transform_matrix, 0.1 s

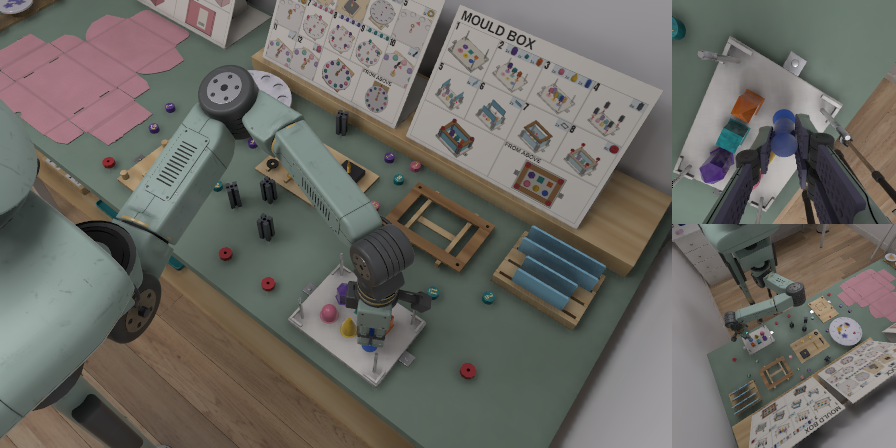R 487 -304 76, 0 1 -100, -88 -48 0, 22. Base. Camera 113 -516 987, 46 36 -81, 61 -79 0
matrix: 0.479 -0.878 0.000 0.487 -0.878 -0.479 0.008 -0.304 -0.007 -0.003 -1.000 0.076; gripper: 0.022
base: 0.000 0.000 0.000

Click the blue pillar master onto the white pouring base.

matrix: 0.480 -0.878 0.001 0.488 -0.878 -0.480 0.001 -0.304 0.000 -0.001 -1.000 0.063; gripper: 0.000
